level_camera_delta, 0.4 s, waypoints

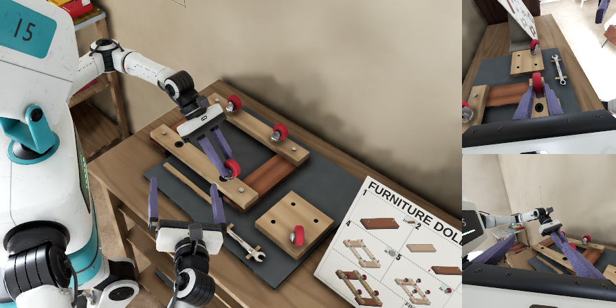R -100 821 673, -15 7 99, 95 29 12, 128. L 0 950 847, 50 71 -50, -71 0 -71, 28. Base. Camera 1076, 1 73 69, 100 -1 0

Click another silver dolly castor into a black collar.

R500500500 L487512525500500500474 B500500500
